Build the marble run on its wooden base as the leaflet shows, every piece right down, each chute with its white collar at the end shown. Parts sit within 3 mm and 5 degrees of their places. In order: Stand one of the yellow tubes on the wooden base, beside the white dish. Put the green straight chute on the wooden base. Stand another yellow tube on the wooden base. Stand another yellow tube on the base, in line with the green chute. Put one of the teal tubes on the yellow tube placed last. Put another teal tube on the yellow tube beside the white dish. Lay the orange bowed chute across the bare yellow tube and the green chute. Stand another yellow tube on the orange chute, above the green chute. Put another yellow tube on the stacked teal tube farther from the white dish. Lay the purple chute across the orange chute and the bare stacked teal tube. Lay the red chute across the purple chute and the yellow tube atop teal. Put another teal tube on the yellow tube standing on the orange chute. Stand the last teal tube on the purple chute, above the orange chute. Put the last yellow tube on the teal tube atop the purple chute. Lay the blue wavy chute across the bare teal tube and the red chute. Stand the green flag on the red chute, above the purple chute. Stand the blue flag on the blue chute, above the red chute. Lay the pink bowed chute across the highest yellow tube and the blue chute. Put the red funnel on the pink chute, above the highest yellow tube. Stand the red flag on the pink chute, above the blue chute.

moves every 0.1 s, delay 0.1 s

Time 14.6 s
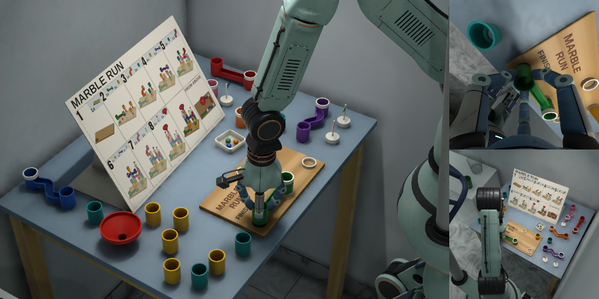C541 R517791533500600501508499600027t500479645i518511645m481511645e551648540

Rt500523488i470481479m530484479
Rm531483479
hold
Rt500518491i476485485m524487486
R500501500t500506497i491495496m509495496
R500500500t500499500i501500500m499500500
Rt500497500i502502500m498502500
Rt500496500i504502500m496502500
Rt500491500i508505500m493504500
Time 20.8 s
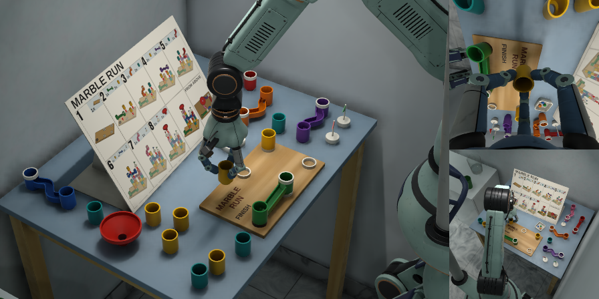C541 R500777554499600499442500581027t500478644i518510644m482511644e554646549

R521505542501497499500
R518508536501498500500
R512510524
R507510514
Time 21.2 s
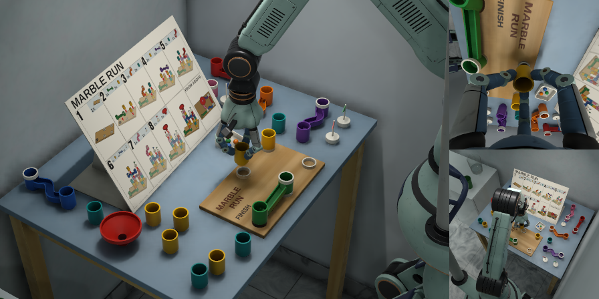C541 R508780571500600500438500578027t500478644i518510644m482511644e557645558

R503506506
hold
hold
hold
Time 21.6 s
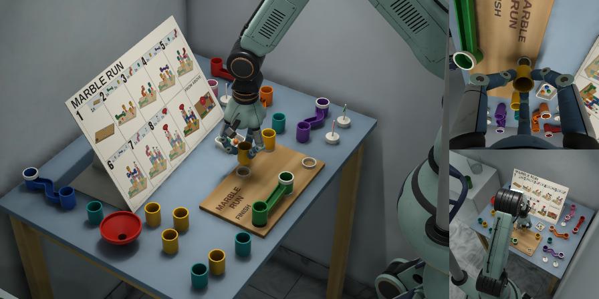C541 R509782573500600500438500578027t500478644i518510644m482511644e556647560

hold
R499508499499500499500
R498516499498500499500
R498516500498500500500
R499512500
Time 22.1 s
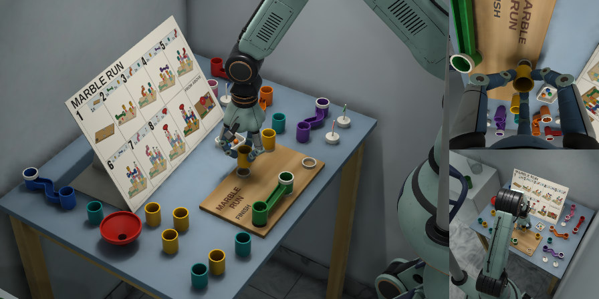C541 R509786573501600498438502578027t500478644i518510644m482511644e553650561

R500510500
R500508500
R500506500
R500505500
